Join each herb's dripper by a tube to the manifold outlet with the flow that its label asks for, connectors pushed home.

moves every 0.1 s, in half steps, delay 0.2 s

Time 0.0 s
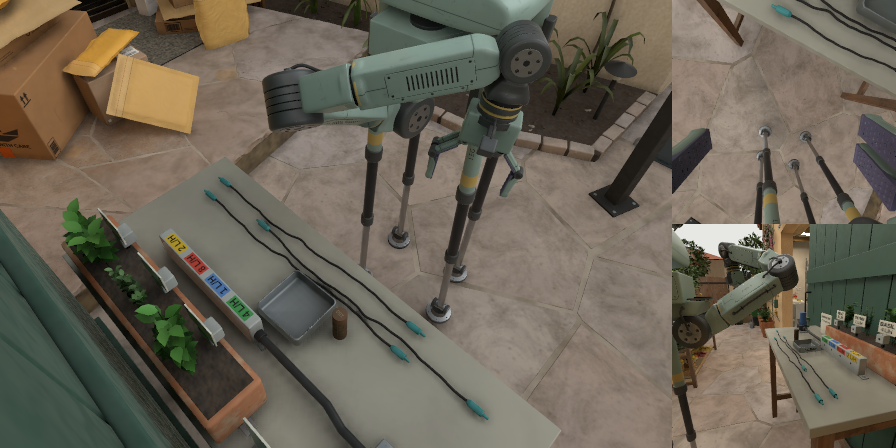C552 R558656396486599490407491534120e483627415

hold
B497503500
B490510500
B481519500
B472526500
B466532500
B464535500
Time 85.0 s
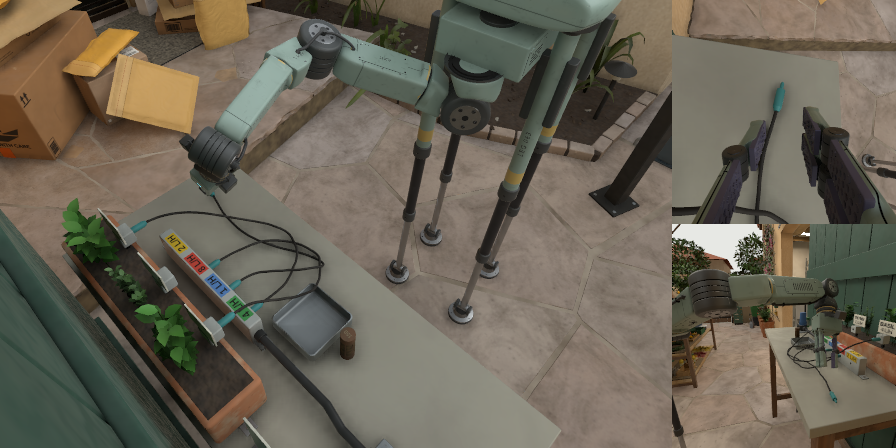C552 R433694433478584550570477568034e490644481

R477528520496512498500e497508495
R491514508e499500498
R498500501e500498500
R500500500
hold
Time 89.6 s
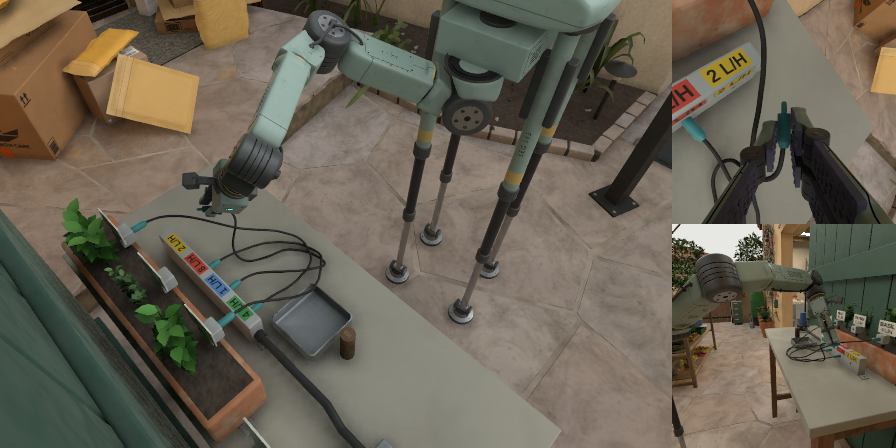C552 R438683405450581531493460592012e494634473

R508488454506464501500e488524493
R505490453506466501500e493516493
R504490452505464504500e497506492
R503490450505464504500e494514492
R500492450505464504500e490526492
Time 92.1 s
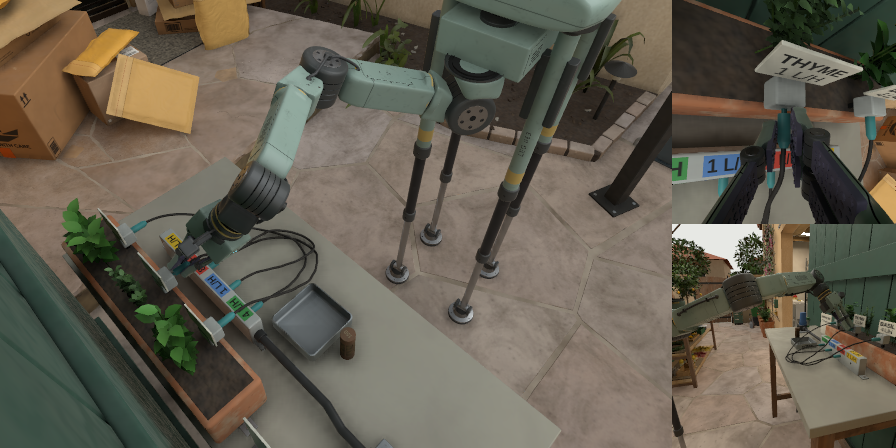C552 R433679368436577500440450562013e493643456

R492504496495496503500
R498506501488490510500
R504508509482482519500
R508508516478480524500
R512506518477480523500
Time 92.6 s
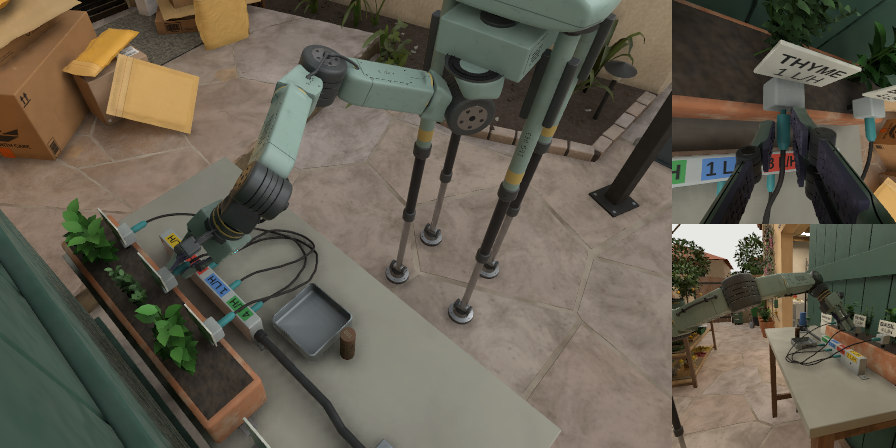C552 R433679369434575496440450562017e492643459

R513506516478480522500
R511508517478482522500
R510508515478482522500
R509508513480482520500
R504506509487488513500
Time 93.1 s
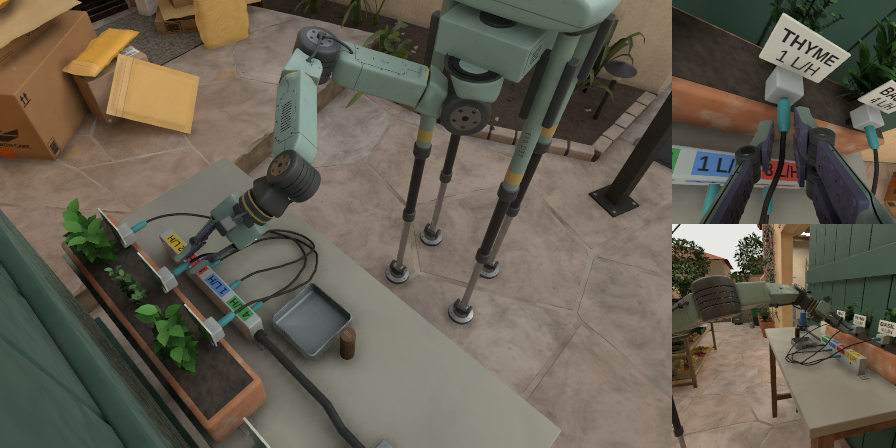C552 R436681373422555469440450562018e489647482

hold
R500500500
hold
R500500500500500500482
hold
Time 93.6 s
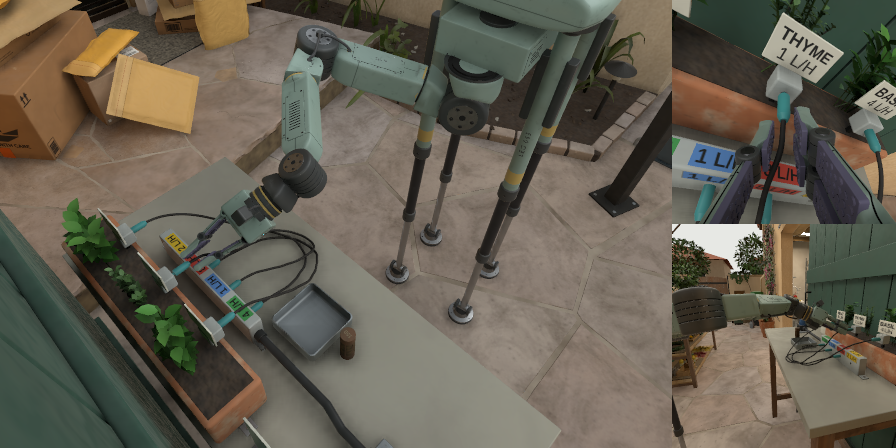C552 R437682375421543457439450562018e489652492

hold
hold
hold
hold
hold
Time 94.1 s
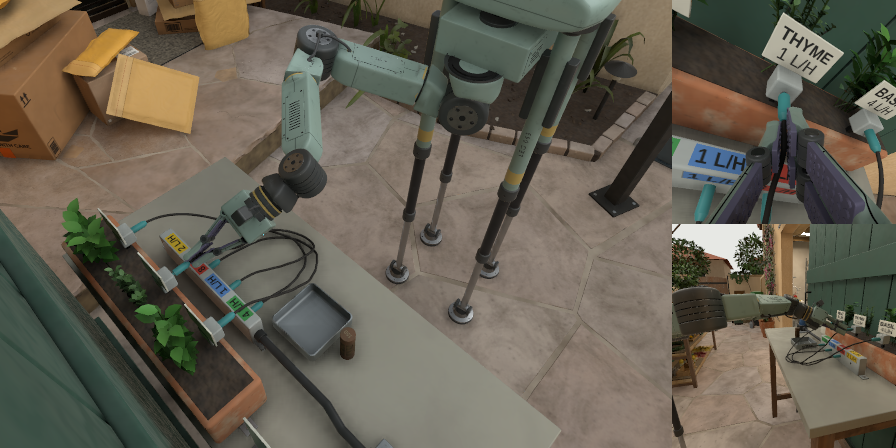C552 R437682375421543457439450562004e489652492

hold
R497500495
R488500486
R480502480
R473506477
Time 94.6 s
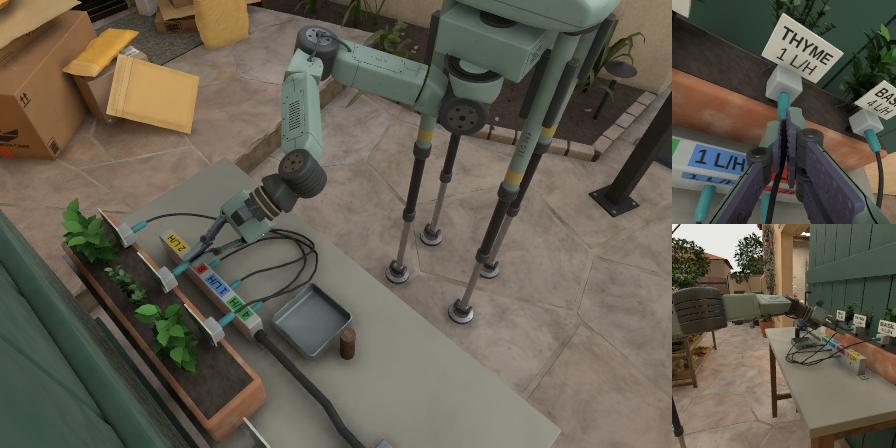C552 R437682375421543457439450562004e489652491

R472506475
hold
R484502487
R497500499498498501500
R503500505
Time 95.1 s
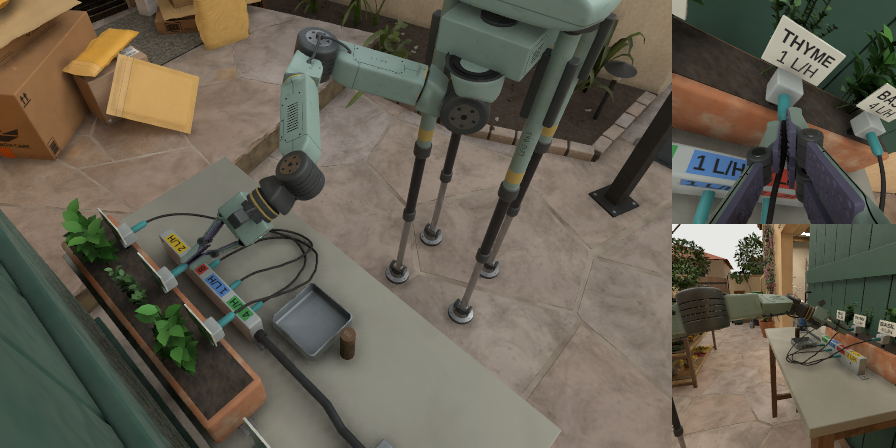C552 R436682374421544458439450562004e489652489

R505500504
hold
hold
R501498502500500500514
hold
hold
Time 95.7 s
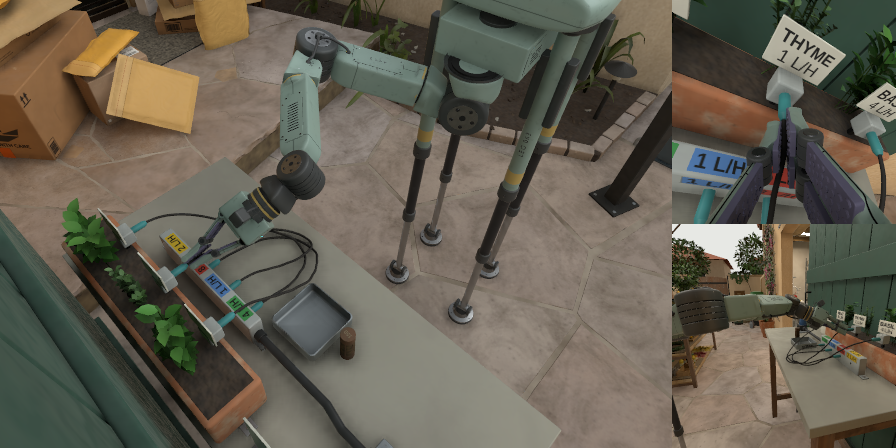C552 R436682374421543457439450562004e489653491

R501500502
hold
hold
R506494501
R514484500
R527472504499500498500
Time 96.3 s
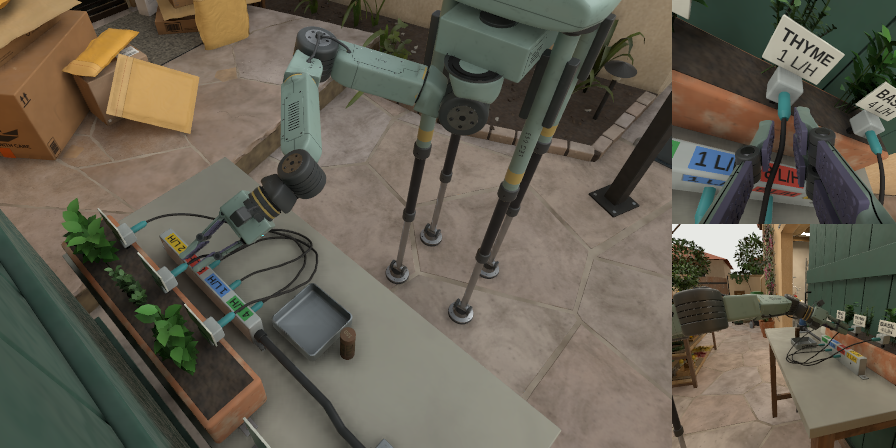C552 R437682374421543457439450562018e489652491

R540460510498500497500
R550454515493502490540
R556458523487502480540
R554464531482500476540
R552466535480502473540
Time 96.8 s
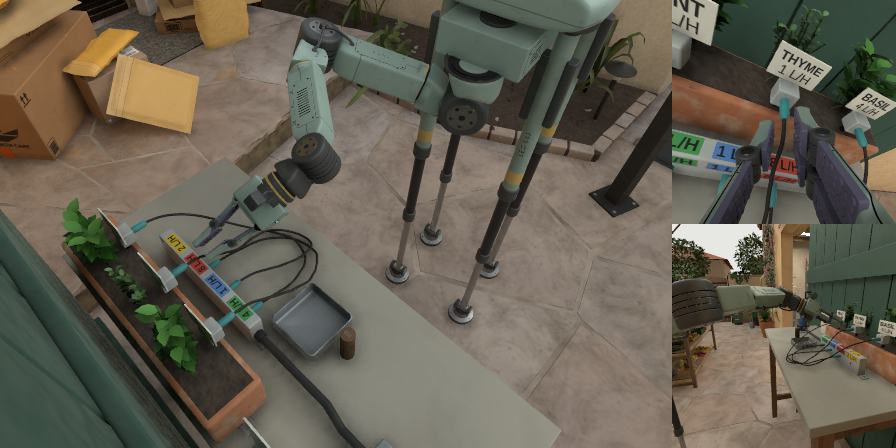C552 R445673376422545456438454563019e491648494

R548466536481502472536
R544466538481502472500e515506548
R543464539481502474500e515506545
R541462537482500476500
R535464532487500480500
